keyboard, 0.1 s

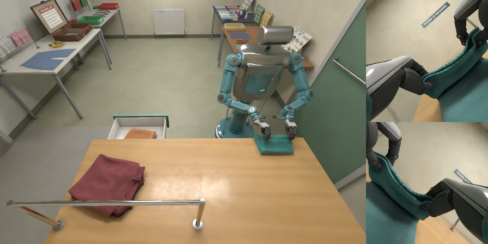R 567 907 717, 11 69 -71, 11 -72 -69, 1, tips 16 40 123, 22 56 125, 5 56 124. L 726 905 717, -11 70 -71, 10 72 69, 0, tips 16 -40 123, 20 -57 125, 4 -54 124. Base. Camera 1793, 0 72 70, 100 1 0

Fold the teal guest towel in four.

R> d1 f4 w3 k1 x1 L> f3 w5 k1 x1
